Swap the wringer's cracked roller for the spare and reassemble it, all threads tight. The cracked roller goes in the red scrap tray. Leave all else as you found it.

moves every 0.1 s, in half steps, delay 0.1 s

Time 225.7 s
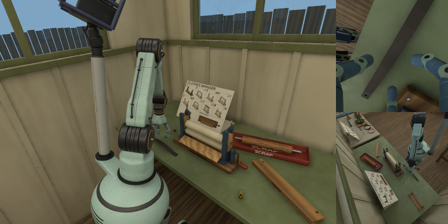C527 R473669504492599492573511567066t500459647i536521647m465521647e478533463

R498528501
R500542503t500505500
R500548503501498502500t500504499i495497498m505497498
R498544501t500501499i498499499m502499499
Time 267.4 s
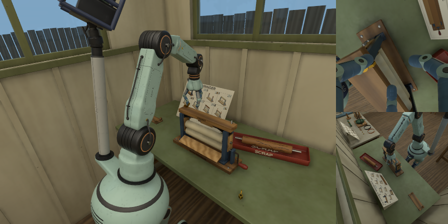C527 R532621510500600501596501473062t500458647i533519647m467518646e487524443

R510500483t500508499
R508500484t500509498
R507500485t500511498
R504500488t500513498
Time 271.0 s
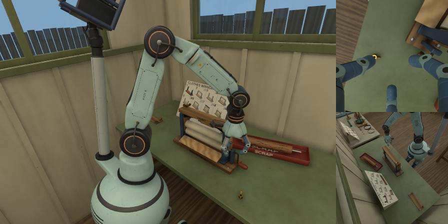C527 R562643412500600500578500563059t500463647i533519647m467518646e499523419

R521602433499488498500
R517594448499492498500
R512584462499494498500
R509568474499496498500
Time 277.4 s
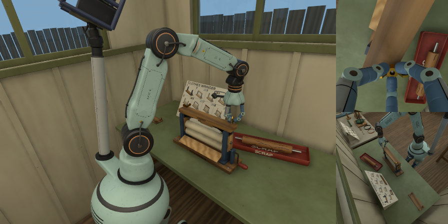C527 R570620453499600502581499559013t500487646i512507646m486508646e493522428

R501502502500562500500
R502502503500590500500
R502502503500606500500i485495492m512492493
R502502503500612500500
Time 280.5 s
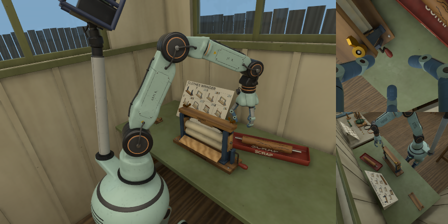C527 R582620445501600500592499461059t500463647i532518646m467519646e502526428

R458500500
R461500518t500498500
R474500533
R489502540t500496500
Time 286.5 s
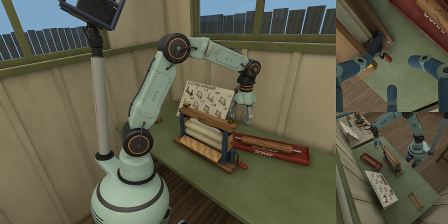C527 R583620452501600500592500461062t500458647i532518646m467519646e504527430

R507500485t500509499
R505500487t500510499
R504500488t500511498
Rt500513498
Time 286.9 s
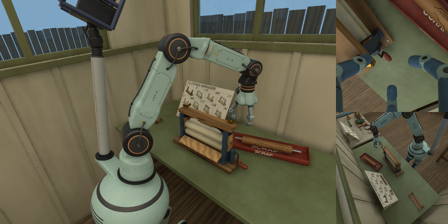C527 R584620451501600501592500460063t500456647i532518646m467519646e504528429

Rt500514497
Rt500515497
Rt500516497
Rt500516497
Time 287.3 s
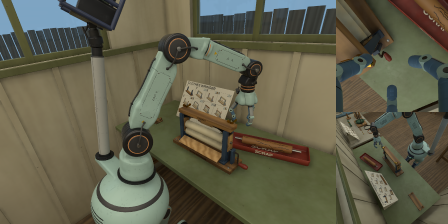C527 R584620451501600501592500460062t500458647i532518646m467519646e504528429

R504500492t500509498i507504500m493504500
R501500502t500495499i518510500m483510500
R497500510t500489499i519511500m482511500
R492498513t500486500i514508500
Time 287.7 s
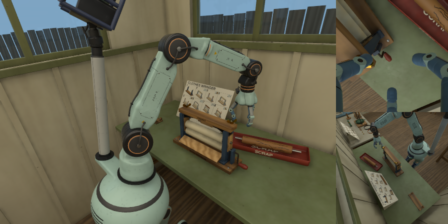C527 R584620452501600500592499460084t500454646i545526647m454526647e504528430

R488494514t500487500
R491482509t500492500
R497466502m499500500
R493450497t500498500
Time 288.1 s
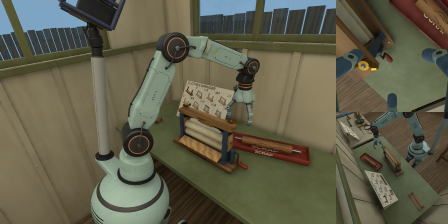C527 R582618454501600500592499461102t500442647i551530647m449530646e502527430

R481440491
R457444481
R433454472
R415458463
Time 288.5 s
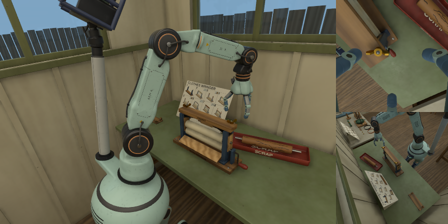C527 R576606451501600500592499461103t500441647i552530647m448530646e495523428

R407458458
R415462463
R428468468
R447478477
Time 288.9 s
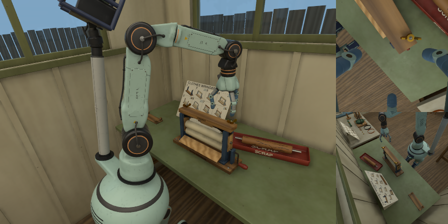C527 R557597442502600501592499461103t500441647i552530647m448530646e476516422

R464484484
R481492491
R493498497
R500500500
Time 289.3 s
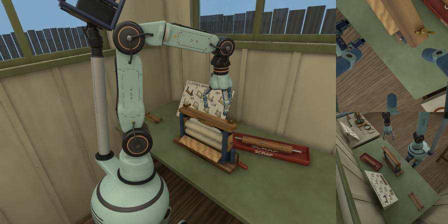C527 R551594439501600500592499461103t500441647i552530647m448530646e466515420

hold
hold
hold
hold
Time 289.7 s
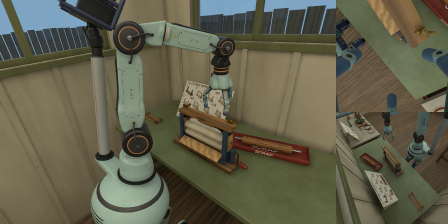C527 R551594439501600500592499461103t500441647i552530647m448530646e466515420

hold
hold
hold
hold
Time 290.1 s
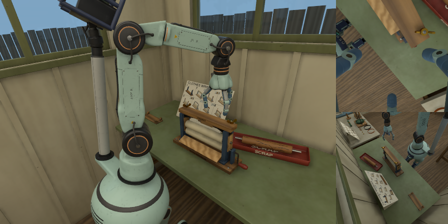C527 R551594439501600500592499461103t500441647i552530647m448530646e466515420

done
